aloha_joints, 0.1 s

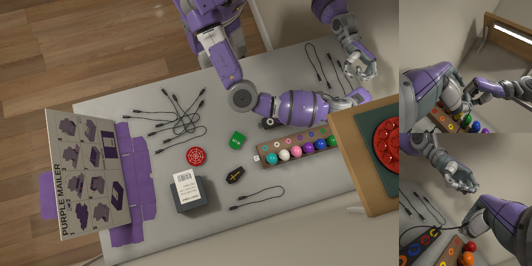R joints 85 11 -63 67 93 -55 -53, 559 128 177, 12 30 -95, 1 95 30, 0, tips 15 35 124, 16 55 126, 7 45 63, -10 43 56. L joints 14 31 -3 122 40 -21 60, 506 159 233, 53 -81 -25, -84 -46 -29, 10, tips 18 -29 106, 17 -65 108, 7 -44 74, -10 -40 66. Torso joints 468. Base. Camera 522 -534 1181, -19 14 -97, 58 81 1
[0.250, 0.543, -0.048, 2.136, 0.695, -0.359, 1.055, 0.11, 0.018, -0.029, 0.106, 0.017, -0.065, 0.108, 0.007, -0.044, 0.074, -0.010, -0.040, 0.066, 1.485, 0.185, -1.095, 1.161, 1.624, -0.952, -0.922, 0.00, 0.015, 0.035, 0.124, 0.016, 0.055, 0.126, 0.007, 0.045, 0.063, -0.010, 0.043, 0.056, 0.468, 0.000, 0.000, 0.000]

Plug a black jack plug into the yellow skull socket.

[0.269, 0.560, -0.047, 2.130, 0.712, -0.376, 1.064, 0.11, 0.018, -0.029, 0.106, 0.017, -0.065, 0.108, 0.007, -0.044, 0.074, -0.010, -0.040, 0.065, 1.513, 0.186, -1.195, 1.147, 1.429, -0.882, -0.628, 0.00, 0.017, 0.053, 0.118, 0.020, 0.036, 0.118, 0.007, 0.045, 0.063, -0.010, 0.043, 0.056, 0.467, 0.000, 0.000, 0.000]
